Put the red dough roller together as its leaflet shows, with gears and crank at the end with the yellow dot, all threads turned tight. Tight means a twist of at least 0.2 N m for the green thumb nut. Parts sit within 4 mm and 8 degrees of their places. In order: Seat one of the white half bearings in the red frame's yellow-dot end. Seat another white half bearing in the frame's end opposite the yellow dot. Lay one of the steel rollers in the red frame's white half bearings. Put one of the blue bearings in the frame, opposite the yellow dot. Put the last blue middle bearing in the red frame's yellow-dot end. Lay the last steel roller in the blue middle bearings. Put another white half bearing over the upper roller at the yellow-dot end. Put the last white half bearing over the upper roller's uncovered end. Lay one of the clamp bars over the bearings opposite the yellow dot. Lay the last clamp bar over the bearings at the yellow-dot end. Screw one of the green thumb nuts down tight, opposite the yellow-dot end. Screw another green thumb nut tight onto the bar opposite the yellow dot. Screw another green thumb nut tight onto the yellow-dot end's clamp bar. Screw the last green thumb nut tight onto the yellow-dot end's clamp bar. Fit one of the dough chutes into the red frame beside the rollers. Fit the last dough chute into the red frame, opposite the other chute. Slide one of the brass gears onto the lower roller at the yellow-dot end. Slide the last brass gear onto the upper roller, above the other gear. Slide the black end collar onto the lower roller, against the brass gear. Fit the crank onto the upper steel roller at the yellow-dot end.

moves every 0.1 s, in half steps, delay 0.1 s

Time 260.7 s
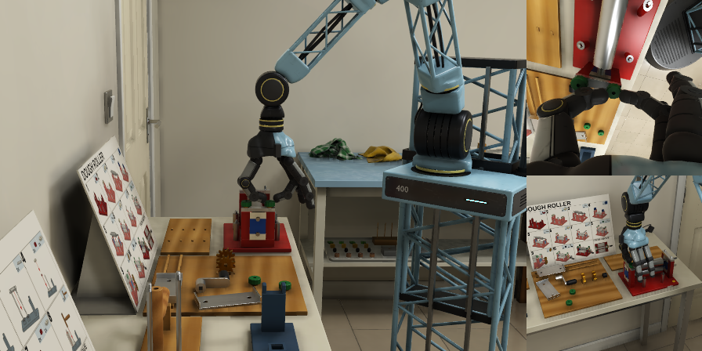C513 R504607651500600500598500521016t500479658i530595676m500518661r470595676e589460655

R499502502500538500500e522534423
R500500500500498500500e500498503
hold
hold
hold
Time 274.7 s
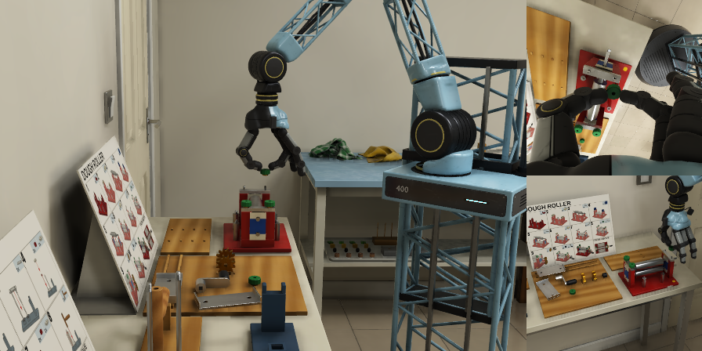C513 R501598698500600500595500530018t500478658i530595676m500519661r470594676e584455732

R500518500
R500508500
hold
hold
R500500500
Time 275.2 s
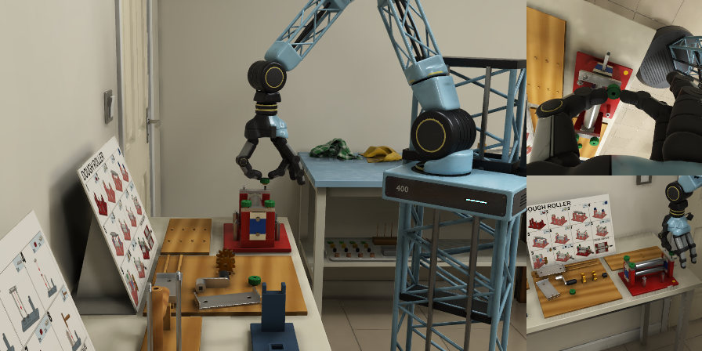C513 R501603698500600500595500531018t500478658i530595676m500519661r470594676e580457734

hold
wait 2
R503500500
R503502500
hold
R500502500
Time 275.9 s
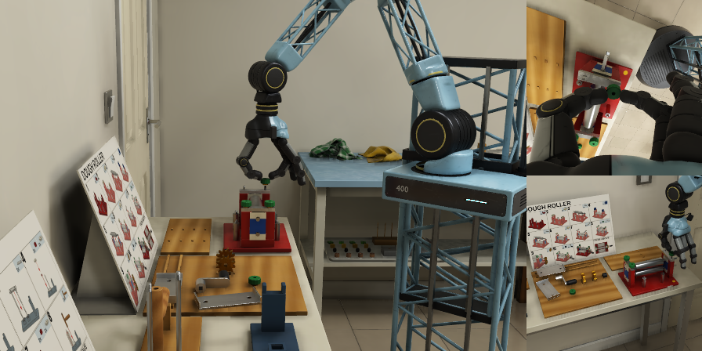C513 R501603698500600500595500531018t500478658i530595676m500519661r470594676e580457734

R500506500
R500508500
R500508500498500499500
R500506500
R500506500
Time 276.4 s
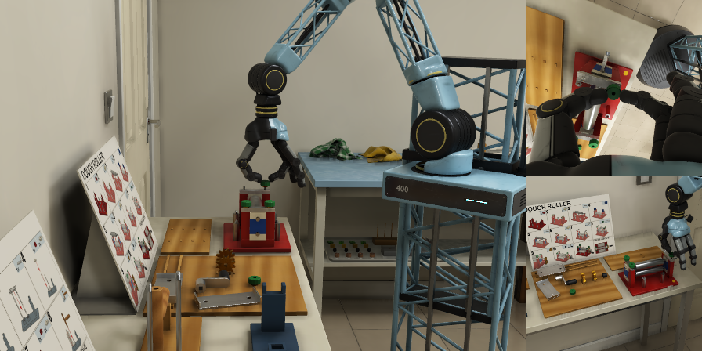C513 R501605698500600500595500531018t500478658i530595676m500519661r470594676e579458735

R501508498
R501508498
R500500500t500505498m500493497
Rt500505498
Rt500505498m500497499
